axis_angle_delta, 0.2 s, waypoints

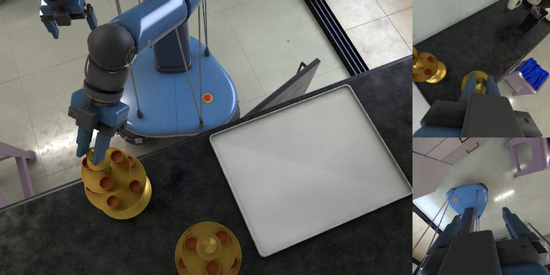R 240 -220 195, 0 0 -100, 0 -100 0, 94. L 640 -129 336, 55 -34 -76, -53 -85 0, 26. Base. Camera 910 74 1062, -37 3 -93, 8 100 0

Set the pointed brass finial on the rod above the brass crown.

right position: 0.0 0.0 0.0
left position: 0.0 0.1 -0.4; gripper: 1.6
base: 0.0 0.0 0.0
